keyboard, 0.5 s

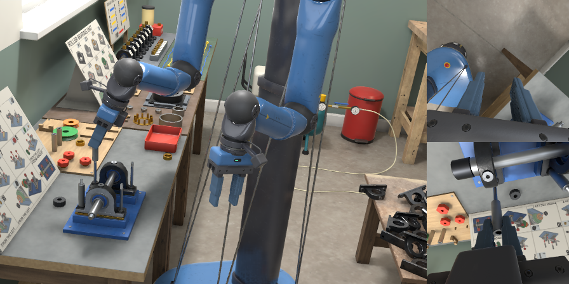R -261 659 1399, -37 93 3, -8 1 -100, 16. L 85 653 1132, -8 99 -11, -90 -12 -42, 40. Base. Camera 832, 4 41 91, 100 -9 0

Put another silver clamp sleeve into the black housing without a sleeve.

R> f36 s1 x16
